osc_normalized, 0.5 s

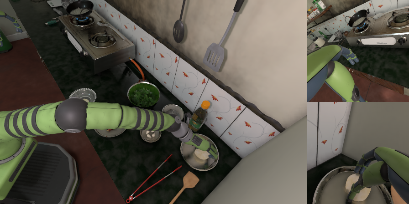R 180 -1103 30, 7 -41 -91, -53 -79 31, 55, tips 15 6 146, 23 75 143, 6 78 143. L 517 -65 297, 0 0 -100, -100 0 0, 118, tips 15 27 141, 23 -110 144, 6 -110 144. Camera -156 -846 780, 62 2 -78, 12 -99 7

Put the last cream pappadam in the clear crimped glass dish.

[-0.078, -0.088, 0.009, -0.051, 0.025, -0.001, 0.12, -0.001, 0.007, -0.004, 0.000, -0.012, -0.003, 0.000, -0.007, 0.000, 0.000, 0.000, 0.000, 0.000, 0.000, 0.000, -1.00, 0.000, 0.000, 0.000, 0.000, 0.000, 0.000, 0.000, 0.000, 0.000]
